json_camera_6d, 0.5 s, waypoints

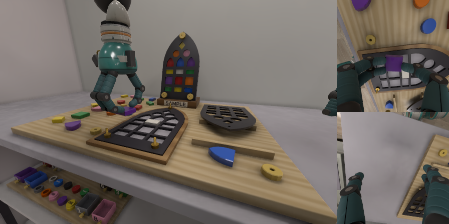R 314 -4 172, 0 95 31, -100 -2 5, 126, tips 0 -75 146, 12 74 147, -12 74 147. L -108 -5 319, 0 95 32, 50 -27 82, 28, tips 0 25 130, 12 -20 131, -12 -21 131. Base. Camera 981, 0 -95 -31
{"right": {"position": [0.314, -0.004, 0.172], "rotation": [-0.057, 0.311, -0.949, -0.998, -0.018, 0.054], "gripper": 0.126, "thumb": [0.000, -0.075, 0.146], "index": [0.012, 0.074, 0.147], "middle": [-0.012, 0.074, 0.147]}, "left": {"position": [-0.108, -0.005, 0.319], "rotation": [-0.865, -0.158, 0.477, 0.503, -0.274, 0.820], "gripper": 0.028, "thumb": [0.000, 0.025, 0.130], "index": [0.012, -0.020, 0.131], "middle": [-0.012, -0.021, 0.131]}, "base": [0.000, 0.000, 0.000]}

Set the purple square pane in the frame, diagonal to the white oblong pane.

{"right": {"position": [0.314, -0.004, 0.172], "rotation": [-0.057, 0.311, -0.949, -0.998, -0.018, 0.054], "gripper": 0.126, "thumb": [0.000, -0.075, 0.146], "index": [0.012, 0.074, 0.147], "middle": [-0.012, 0.074, 0.147]}, "left": {"position": [-0.096, 0.024, 0.315], "rotation": [-0.938, -0.107, 0.329, 0.346, -0.292, 0.892], "gripper": 0.014, "thumb": [0.000, 0.016, 0.126], "index": [0.012, -0.013, 0.128], "middle": [-0.012, -0.014, 0.128]}, "base": [0.000, 0.000, 0.000]}
